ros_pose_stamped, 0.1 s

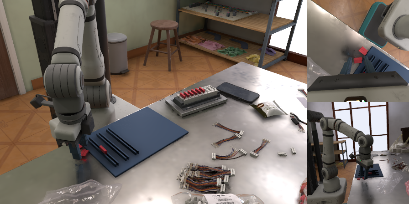R 344 -251 774, -12 11 -99, -55 82 16, 37. Camera 871 -530 1271, -58 62 -52, 72 69 1
pose: {position: {x: 0.3435, y: -0.2507, z: 0.7737}, orientation: {x: 0.290, y: -0.954, z: -0.070, w: 0.042}}
gripper: {position: 0.0367}

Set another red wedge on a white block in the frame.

pose: {position: {x: 0.3438, y: -0.2495, z: 0.7726}, orientation: {x: 0.281, y: -0.957, z: -0.055, w: 0.041}}
